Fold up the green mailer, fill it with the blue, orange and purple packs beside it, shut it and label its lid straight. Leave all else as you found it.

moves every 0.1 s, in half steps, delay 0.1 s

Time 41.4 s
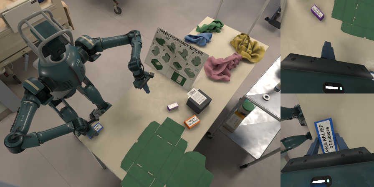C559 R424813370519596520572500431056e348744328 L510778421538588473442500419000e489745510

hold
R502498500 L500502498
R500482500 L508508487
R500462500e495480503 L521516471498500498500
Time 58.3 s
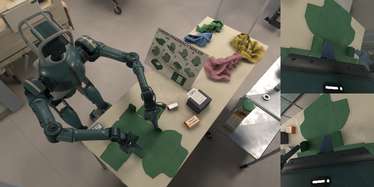C559 R499795336562578489443534425000e391746343 L521794369527579445444466424003e485757471

R482502487485496530500 L440506519535504495540
R482502485485496530500 L441508517535504495540
R480502485485498530500 L443516518533502499540
R482500487488498528500 L443530518530502503500
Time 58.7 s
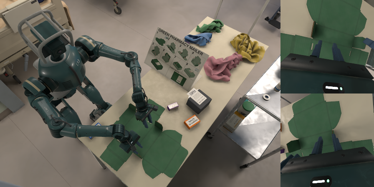C559 R496794333544588482440513421035e397742348 L509794373529589465441488420039e483752467

R489500492491498519500 L447550516525502508500
L453568513518502513500e493522483
L464564509512500512500e496522489
L477546507507500509500e497516491
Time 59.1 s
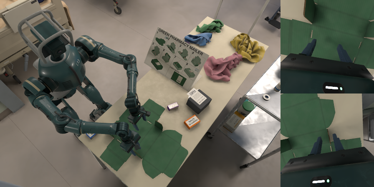C559 R493794332531592476440500420036e401741353 L498804376524595481440500420070e481754462

L487524504e500508498
Le500502500
hold
hold
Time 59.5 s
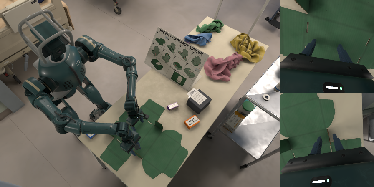C559 R493794332531592476440500420036e401742353 L495810377521597484440500420070e481756461

R502506498 L500506500
R505516495 L498514500
R509528491 L498524502
R511536492 L498528502
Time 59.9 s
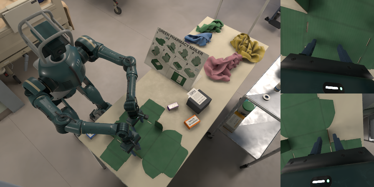C559 R493796331532592476440500420036e402742353 L495811377520597484440500420070e481756461

R509530491 L498526502
R507522493 L496530501
L496530501502500502500
R504506499
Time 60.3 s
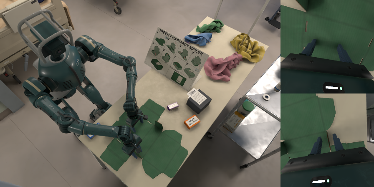C559 R495801330532592476440500420036e404747355 L494813377522596484440500420070e481758461

hold
R502504498502500500497
hold
R501502496500500500497
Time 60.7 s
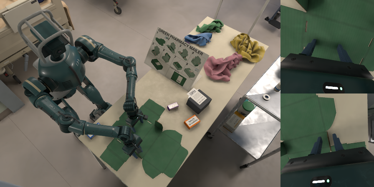C559 R495802330532592476440500420033e405747355 L494813377522596484440500420070e481758461

hold
R502502498500500500497
hold
R502502500500500500497
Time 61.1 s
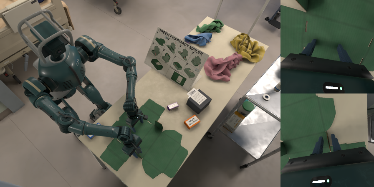C559 R495802329532592476440500420027e404747355 L494813377522596484440500420070e481758461

hold
R503502496500500502497
hold
R502504500502500500497
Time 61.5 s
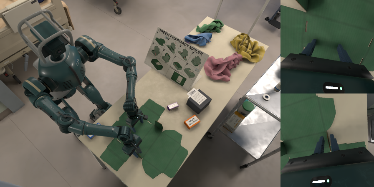C559 R495802329532592476440500420021e404747355 L494813377522596484440500420070e481758461

hold
R502504498500500500497
hold
R502502498500500500497
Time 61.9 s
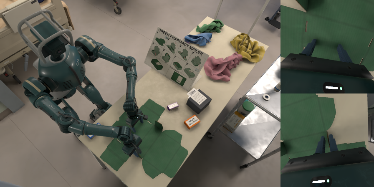C559 R495802330532592477440500420015e404747355 L494813377522596484440500420070e481758461

hold
R503502496500500500497
R502504498
R502504498500500502497
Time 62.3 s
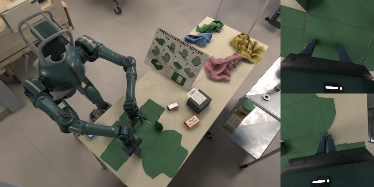C559 R495802329532592476440500420008e404747355 L494813377522596484440500420070e481758461

hold
hold
hold
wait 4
R503504496
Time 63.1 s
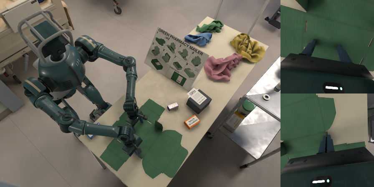C559 R495802329531592476440500420002e405747355 L494813377522596484440500420070e481758461

hold
R503506496
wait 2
R489496506505500505500
R473488518510500512500
R461488529512500516500
R461492532511500518500
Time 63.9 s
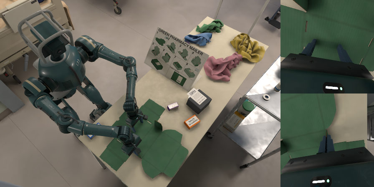C559 R493801331528594479440501420003e403746354 L494813377522596484440500420070e481758461

R458500534513498518500e488484488
R458508538513498518500e488486488
R460520536512498516500e486494486
R463530533510498514500
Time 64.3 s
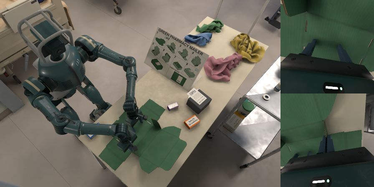C559 R483799338517598487439500421003e399742350 L494813377521596484439500421070e481757461

R467540529508498511500
R472548526
R479556521502498502500
R486560514498498498500
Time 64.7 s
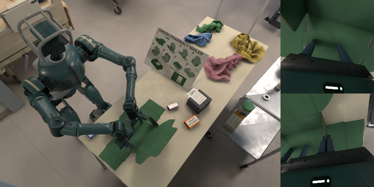C559 R477804343513599490439500421003e395742346 L494813377522596483439500421070e481757461

R495560505497498493500
R505558497493498491500
R511554494493500491500
R511548492495500491500
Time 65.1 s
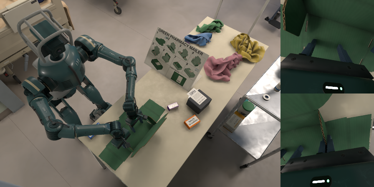C559 R475811344519597485440500420003e392744344 L494813377522596483439500421070e481757461

R509540493499498496500
hold
hold
L499514504502498502474
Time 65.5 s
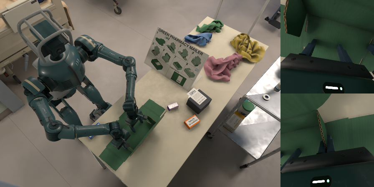C559 R476814344524596482440500420003e391745343 L494813377522596483440500420070e481757461

L499492504500498500500
L499454506495500495500
L499418508490500488500
L491410517487500482500
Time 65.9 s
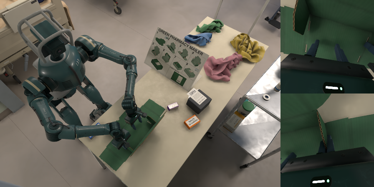C559 R476814344524596482440500420003e391745343 L493806378525595481440500420048e482755463

L486420526483500477500
L482436536482500475500
L479452545480500473500e515468559
L475476555480500471500
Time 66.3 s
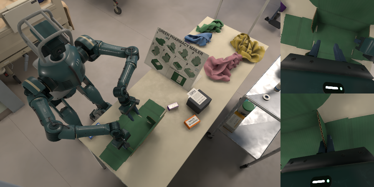C559 R476814344524596482440500420003e391745343 L490790385541585469440500420044e486747474

L470494564480500473500
L467504570480500473500
L467506570480500473500
L467508572482498473500
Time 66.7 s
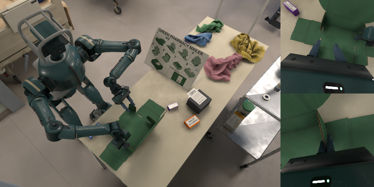C559 R476814344524596482440500420003e391745343 L483787400558568456440500420044e489745487

L467510568482498473500e503510531
L474528549487500480500
L485544530492500487500
L496548514
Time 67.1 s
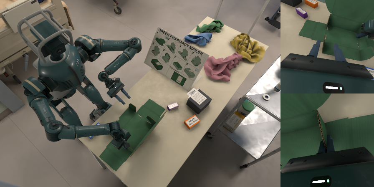C559 R476814344524596482440500420002e391745343 L476791413569551448440500420044e490749495

L499540504
L502524498
hold
hold
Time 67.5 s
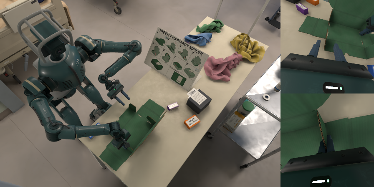C559 R476814344524596482440500420002e391745343 L476797414570550448440500420044e490754495

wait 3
L505504497
hold
L505504497
hold
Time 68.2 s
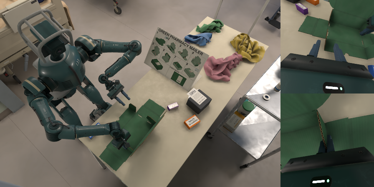C559 R476814344524596482440500420002e391745343 L476798414570550448440500420044e490754495

hold
L507506495
L514512490500502500500
R502526498502502502500 L523518483
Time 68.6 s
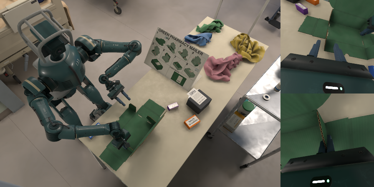C559 R476814344524596482440500420002e391745343 L477798413569550448440500420044e490755495

R502526498503502505500 L531522480e499506504
R502526498505502505500 L534526479e500502500
R502526498505502505500 L534526479500502500500
L525520482
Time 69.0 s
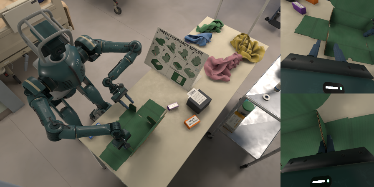C559 R477814344522596483439500421003e392745344 L483803409569550448440500420044e490756495

R500524498503500505500 L518514489
hold
L505504497
hold
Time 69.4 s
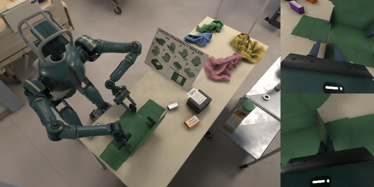C559 R477814344521596484439500421003e393746344 L486805408569550447439500421044e490757495

L502502498500500500460
L502502498500500500460
L502502498500500500461
hold
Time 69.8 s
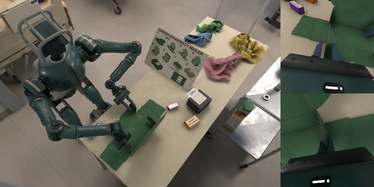C559 R477814343521596484439500421003e393746344 L486805408569549447439500421026e490757496

hold
hold
hold
hold
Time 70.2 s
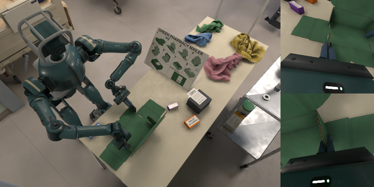C559 R477814343521596484439500421002e393746344 L486805407569549447439500421003e490757496

hold
hold
L507500495510498514500
L512498490520498525500
L514496490524498530500
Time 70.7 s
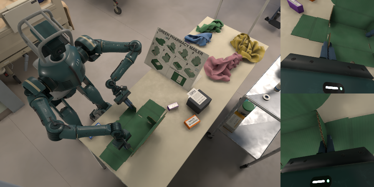C559 R477814343521596484439500421003e393746344 L486804407565556449438500421002e490756496

L516498490522498530500e499468496
L516498488522498532500e498470490
R500524498 L516500488524498530500e498474486
L514502488524498530500
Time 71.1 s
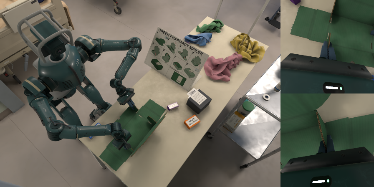C559 R477814343521597484439500421003e393746344 L489803405550577460438500421002e490749496

L514502488524498530500
L514504488524498530500
L516504488524498530500
L514506488522498530500
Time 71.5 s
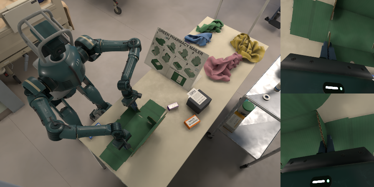C559 R477814343521597484439500421002e393746344 L492802403531592475438500422002e489746491

L514508488522498530500
L514510488524498530500
L514510488524498530500
L514512488524498528500
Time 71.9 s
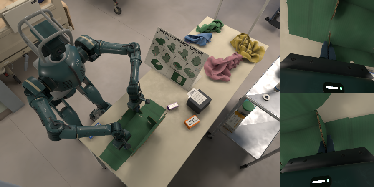C559 R477814343521596484439500421002e393746344 L494803401509599492439500421002e488747482

L514514488522500526500
L518520487517500521500
L523526483512498514500
L527536480505498507500
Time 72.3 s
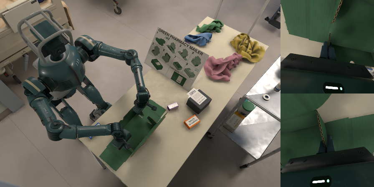C559 R477814343521596484439500421002e393746344 L497804399490599507438500421002e484750469

L530546478500498498500
R500524500498500498500 L527550480
R500524500493500491500 L520548485
R500526500490498486500 L514538490
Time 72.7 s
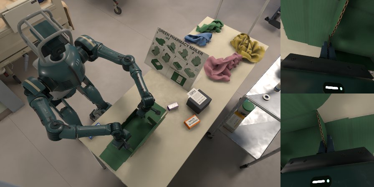C559 R477814343522596482438500421003e393746344 L501808396487599510439500421003e480753460

R500526500490498484500 L507530495
R500526502490498484500
R500528502490500484500
R500528500490500486500
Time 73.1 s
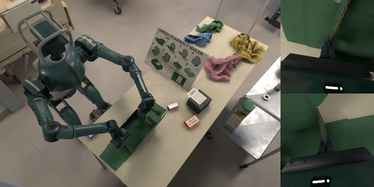C559 R477814343533591474439500421003e389744342 L501809395488599509439500421002e480754459

R500528502490498486500
hold
hold
R497532504
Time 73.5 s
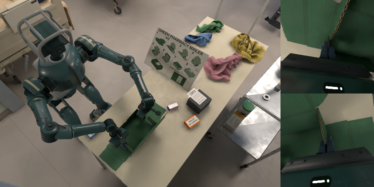C559 R477813343539587470438500421002e387743341 L501809395488599509439500421002e480754459

hold
L507530495498500498518
R497532504498498498500
L505518497
hold
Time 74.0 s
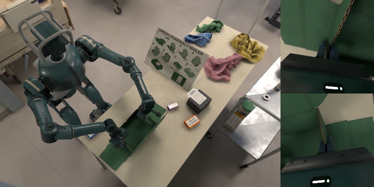C559 R477813343539587470438500421002e387743341 L502812395488599509438500421020e480755459

L502498498
L505486497497500495500
L507466495493500491500e509470522
Re502504500 L509436491486502484500
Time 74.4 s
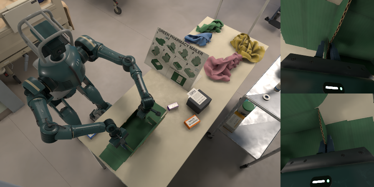C559 R477813343539587470438500421002e387743341 L502810395491599507438500421020e480754460

L512418488483502477500
L521424483482502475500
L532446477480502475480
L543472468480502475500
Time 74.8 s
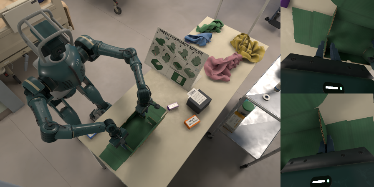C559 R477813343539587470438500421002e387742341 L505794392508600494437500422020e483744467

L550492463480500475500
L553504459480500473500
L550506463480500475500
L536512473485500481500
